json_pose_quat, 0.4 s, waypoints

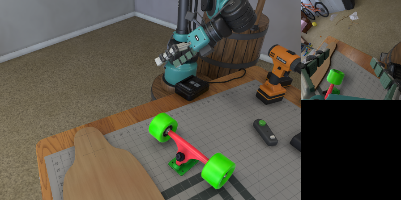R 561 149 210, 45 -59 -67, -87 -13 -48, 116. Camera 1070 570 598, -56 -54 -63, -70 72 1
{"arm": {"position": [0.561, 0.149, 0.210], "rotation": [0.046, 0.632, -0.659, 0.405], "gripper": 0.116}}

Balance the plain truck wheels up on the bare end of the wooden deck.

{"arm": {"position": [0.600, 0.285, 0.166], "rotation": [-0.108, 0.610, -0.694, 0.366], "gripper": 0.060}}
